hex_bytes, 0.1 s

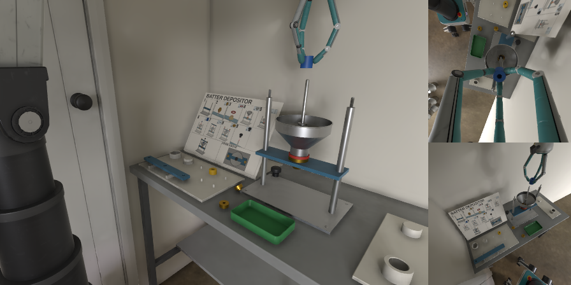R 240 -6 659, -1 100 0, 84 0 54, 24, tips 0 -19 198, 16 9 198, -16 9 199. Base. Camera 402, 0 32 95, 100 0 0

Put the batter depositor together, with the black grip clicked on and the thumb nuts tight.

7EE82183A800800800F2C800800800800800800800800800800800800
